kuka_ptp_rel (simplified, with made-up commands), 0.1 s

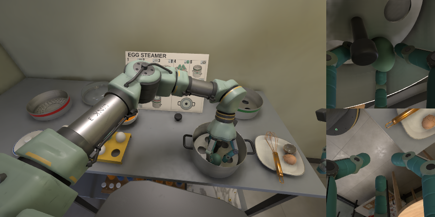R joints 134 70 -121 127 -108 111 -97, 351 -348 217, 0 0 -100, 41 -91 0, 36, tips 0 -26 146, 22 13 147, -22 13 147. L joints 91 -5 -106 71 -88 96 -57, 402 -109 65, -42 -3 -90, -11 -99 9, 44, tips 0 30 146, 26 -15 147, -26 -14 147. Torso joints 377. Base. Head 14 44. Camera 106 17 565, 69 17 -70, 24 -97 0

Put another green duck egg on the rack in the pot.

R: GRIP(35.4)
L: PTP_REL {A1 1.41, A2 0.05, A3 0.38, A4 -0.48, A5 0.58, A6 1.45, A7 -1.01}
L: GRIP(45.8)
L: SET_thumb({thumb_x 0.0, thumb_y 1.5, thumb_z 0.1})
